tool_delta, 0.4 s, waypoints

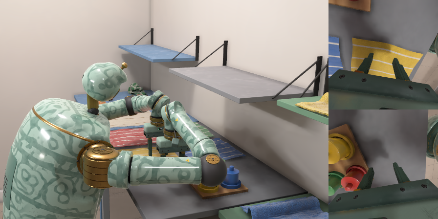R 34 561 1253, -1 100 1, -96 -1 -29, 55. L -19 564 1420, 0 100 0, -96 0 -29, 55. Base. Camera 1408, 0 26 97, 100 -1 0

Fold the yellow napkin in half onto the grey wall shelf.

R498500500500501500500 L498500500500500500500 B500597501
